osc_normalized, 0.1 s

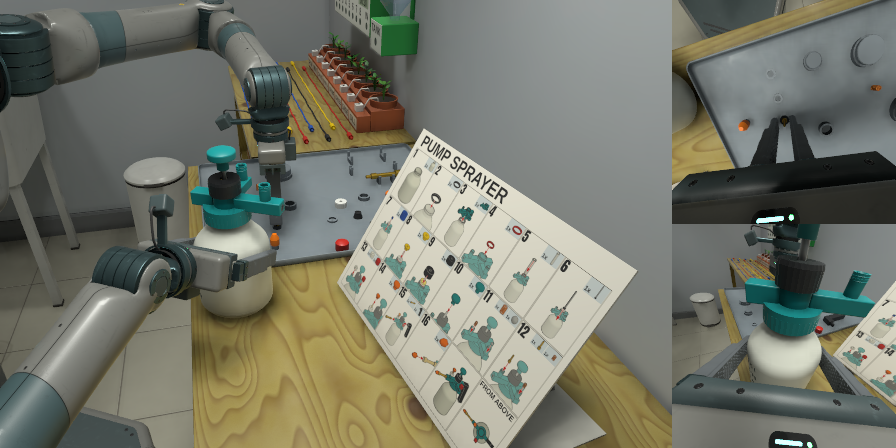R 456 189 93, 2 91 -42, 100 -2 0, 117. L 435 412 34, 0 0 -100, -40 92 0, 20. Base. Camera 836 -485 593, -25 82 -51, 96 29 0

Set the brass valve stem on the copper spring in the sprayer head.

[0.000, 0.000, 0.000, 0.000, 0.000, 0.000, -0.68, 0.000, 0.000, 0.000, 0.008, -0.003, 0.000, 0.99, 0.000, 0.000, 0.000]
